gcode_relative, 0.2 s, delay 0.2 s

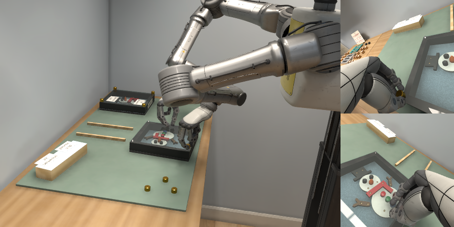R 526 -215 71, -20 17 -97, 96 24 -16, 5, tips 17 40 134, 26 61 136, 7 60 135, -11 44 71. L 428 -17 77, 0 1 -100, -73 -69 -1, 9, tips 16 -37 134, 26 -63 135, 7 -61 135, -11 -46 60. Base. Camera 353 1172 635, 12 -93 -35, -99 -15 6

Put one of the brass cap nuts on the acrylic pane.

T1 G91 G1 X0.0 Y0.1 Z-0.9 A0.0 B0.0 C0.0 S5.5
T1 M100 (middle) -0.1 1.0 0.2
T2 G91 G1 X0.2 Y-0.3 Z-1.3 A0.0 B0.0 C0.0 S0.0
T2 M100 (thumb) 0.0 -0.9 0.0
